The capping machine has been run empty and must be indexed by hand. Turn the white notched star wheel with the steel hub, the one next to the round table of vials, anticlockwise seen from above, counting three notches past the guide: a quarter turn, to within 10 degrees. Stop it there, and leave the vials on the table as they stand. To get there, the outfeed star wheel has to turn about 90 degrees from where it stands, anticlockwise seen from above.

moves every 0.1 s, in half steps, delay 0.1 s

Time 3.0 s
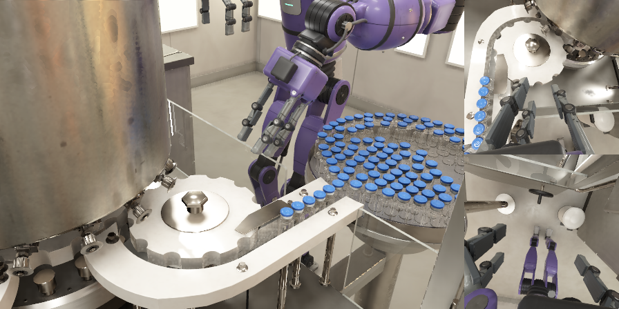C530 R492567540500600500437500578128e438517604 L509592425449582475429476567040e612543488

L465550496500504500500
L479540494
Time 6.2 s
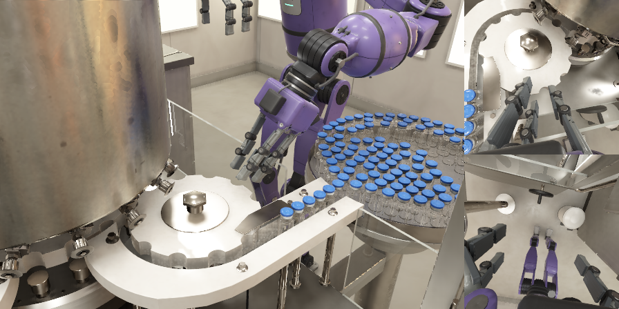C530 R492567540500600500438500578128e438517604 L508603418445582482439475575029e603552487

L515508464500510500500
L502506479499506498500
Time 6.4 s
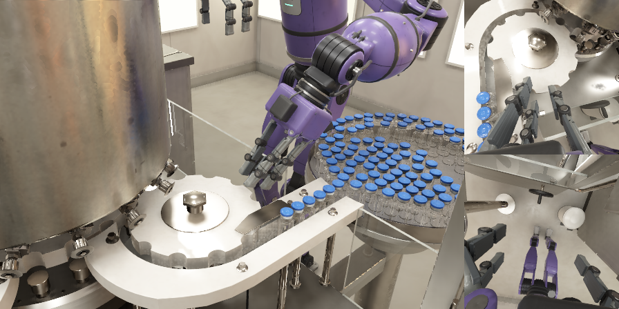C530 R492567539500600500437500578128e438517604 L510603415445582484441475577029e602552487

hold
hold
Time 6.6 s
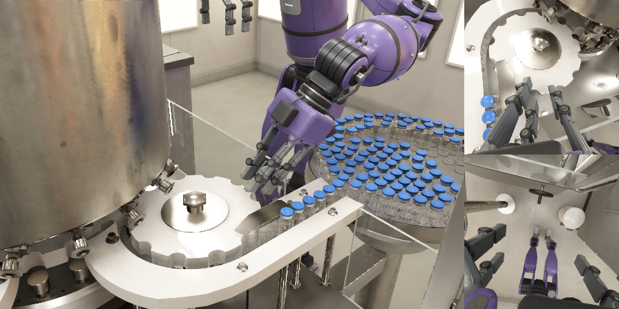C530 R492567539500600500437500578128e438517603 L510604413445582485443475578029e599553487

L501502502
hold
